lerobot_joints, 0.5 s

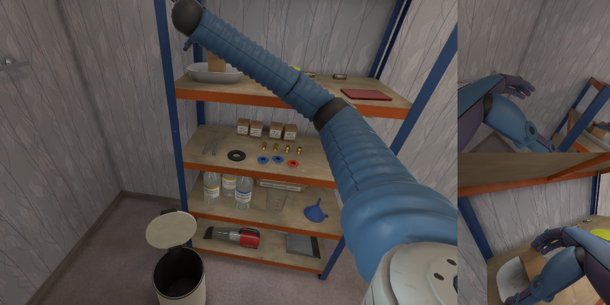R joints 86 51 -56 100 16 -106 127, 859 -474 1291, 82 -15 -55, -8 -99 14, 103, tips 15 -18 141, 23 100 142, 6 100 142, -10 101 137. L joints 75 26 -25 103 60 -71 82, 773 53 1414, 15 -93 -34, -99 -12 -12, 116, tips 15 27 139, 23 -111 142, 6 -111 142, -11 -111 137. Torso joints 342. Camera 93 -53 1407, 67 -49 -56, -58 -82 3
{"right_j1.pos": 86.0, "right_j2.pos": 51.1, "right_j3.pos": -56.4, "right_j4.pos": 100.4, "right_j5.pos": 15.6, "right_j6.pos": -106.3, "right_j7.pos": 126.7, "right_grip.pos": 88, "right_thumb_x.pos": 15.1, "right_thumb_y.pos": -17.5, "right_thumb_z.pos": 141.0, "right_index_x.pos": 23.0, "right_index_y.pos": 99.8, "right_index_z.pos": 142.4, "right_middle_x.pos": 5.9, "right_middle_y.pos": 100.2, "right_middle_z.pos": 142.1, "right_ring_x.pos": -10.4, "right_ring_y.pos": 100.6, "right_ring_z.pos": 137.4, "left_j1.pos": 74.5, "left_j2.pos": 25.5, "left_j3.pos": -25.0, "left_j4.pos": 103.3, "left_j5.pos": 60.3, "left_j6.pos": -70.7, "left_j7.pos": 82.4, "left_grip.pos": 100, "left_thumb_x.pos": 15.1, "left_thumb_y.pos": 26.8, "left_thumb_z.pos": 138.8, "left_index_x.pos": 23.1, "left_index_y.pos": -110.9, "left_index_z.pos": 142.2, "left_middle_x.pos": 6.0, "left_middle_y.pos": -110.8, "left_middle_z.pos": 142.1, "left_ring_x.pos": -10.6, "left_ring_y.pos": -111.5, "left_ring_z.pos": 137.5, "t1.pos": 342.4}

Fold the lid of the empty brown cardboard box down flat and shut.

{"right_j1.pos": 87.1, "right_j2.pos": 50.9, "right_j3.pos": -56.9, "right_j4.pos": 96.4, "right_j5.pos": 15.7, "right_j6.pos": -102.9, "right_j7.pos": 125.5, "right_grip.pos": 88, "right_thumb_x.pos": 15.1, "right_thumb_y.pos": -17.7, "right_thumb_z.pos": 140.9, "right_index_x.pos": 22.9, "right_index_y.pos": 99.8, "right_index_z.pos": 142.4, "right_middle_x.pos": 6.0, "right_middle_y.pos": 100.3, "right_middle_z.pos": 142.1, "right_ring_x.pos": -10.4, "right_ring_y.pos": 100.4, "right_ring_z.pos": 137.4, "left_j1.pos": 74.4, "left_j2.pos": 25.5, "left_j3.pos": -25.0, "left_j4.pos": 103.3, "left_j5.pos": 60.3, "left_j6.pos": -70.6, "left_j7.pos": 82.4, "left_grip.pos": 100, "left_thumb_x.pos": 15.1, "left_thumb_y.pos": 26.8, "left_thumb_z.pos": 138.8, "left_index_x.pos": 23.1, "left_index_y.pos": -110.9, "left_index_z.pos": 142.2, "left_middle_x.pos": 6.0, "left_middle_y.pos": -110.8, "left_middle_z.pos": 142.1, "left_ring_x.pos": -10.6, "left_ring_y.pos": -111.5, "left_ring_z.pos": 137.5, "t1.pos": 342.9}
